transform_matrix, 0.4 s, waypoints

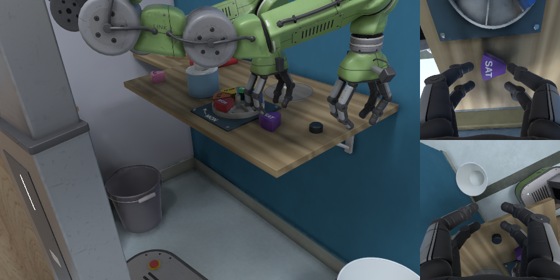R 386 -455 98, 0 0 -100, -83 56 0, 36, tips 19 -26 146, 18 26 146, -18 26 147, -18 -26 146. L 396 -218 68, 0 0 -100, 96 -28 0, 53, tips 19 35 146, 18 -34 146, -18 -35 146, -18 35 146. Base. Camera -315 -739 463, 59 64 -49, 70 -71 -9
right matrix: -0.558 -0.830 0.001 0.386 -0.830 0.558 0.001 -0.455 -0.002 -0.001 -1.000 0.098; gripper: 0.036; thumb: 0.019 -0.026 0.146; index: 0.018 0.026 0.146; middle: -0.018 0.026 0.147; ring: -0.018 -0.026 0.146
left matrix: 0.279 0.960 0.003 0.396 0.960 -0.279 -0.001 -0.218 0.000 0.003 -1.000 0.068; gripper: 0.053; thumb: 0.019 0.035 0.146; index: 0.018 -0.034 0.146; middle: -0.018 -0.035 0.146; ring: -0.018 0.035 0.146
base: 0.000 0.000 0.000

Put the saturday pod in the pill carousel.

right matrix: -0.564 -0.826 -0.001 0.386 -0.826 0.564 0.002 -0.455 -0.001 0.002 -1.000 0.098; index: 0.018 0.026 0.147; middle: -0.018 0.027 0.146
left matrix: 0.272 0.962 -0.005 0.396 0.962 -0.272 0.002 -0.216 0.001 -0.006 -1.000 0.050; gripper: 0.042; thumb: 0.019 0.027 0.146; index: 0.018 -0.026 0.146; middle: -0.018 -0.027 0.146; ring: -0.018 0.027 0.146
